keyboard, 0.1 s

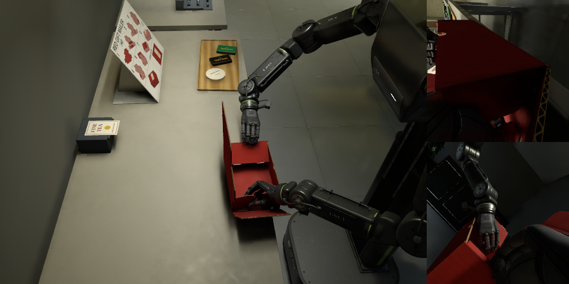R 145 918 887, -6 80 -59, 6 -59 -81, 0, tips 16 49 90, 18 56 104, 4 58 103, -10 62 102, -23 64 91. L 127 966 664, -73 66 -18, 16 -9 -98, 0, tips 13 -34 103, 17 -44 105, 1 -42 105, -10 -41 101, -23 -40 92. Base. Camera 991, 1 72 70, 100 -1 0

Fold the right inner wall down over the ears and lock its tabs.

R> f7 s2 i4 z9 thumb 0 -3 1 index 0 2 0 middle 0 2 0 ring 0 2 0 little 0 2 0
